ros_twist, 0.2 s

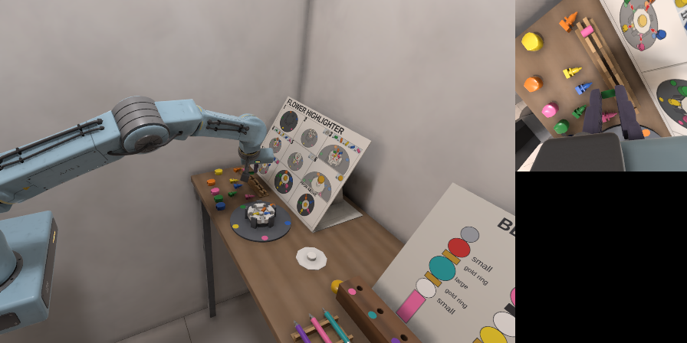R 773 149 73, 16 37 -92, 94 -33 4, 17. Base. Camera 403 -667 596, 38 77 -51, 90 -43 3

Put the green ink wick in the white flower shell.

twist: {linear: {x: -0.069, y: -0.229, z: 0.008}, angular: {x: -0.07, y: 0.16, z: -1.34}}
gripper: {position: 0.015}
cmd_vel: {linear: {x: 0.000, y: 0.000}, angular: {z: 0.00}}
